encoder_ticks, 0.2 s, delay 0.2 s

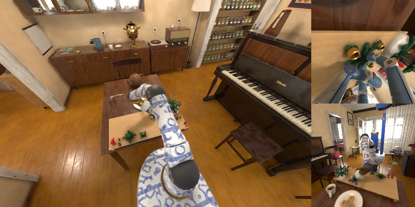R joints 0 63 22 74 -52 81 151, 557 -31 55, -23 -60 -77, -28 -71 64, 27, tips 0 28 102, 16 8 147, -16 8 148. Torso joints 514. Base. Head -18 47. Camera 16 126 778, 65 -21 -73, -31 -95 0
2054,2761,2295,2890,1460,2973,3761,27,0,28,102,16,8,147,-16,8,148,514,0,0,2048,1844,2582

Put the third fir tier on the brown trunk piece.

2060,2737,2303,2903,1462,2984,3754,11,0,28,102,6,5,144,-6,5,144,514,0,0,2048,1844,2582
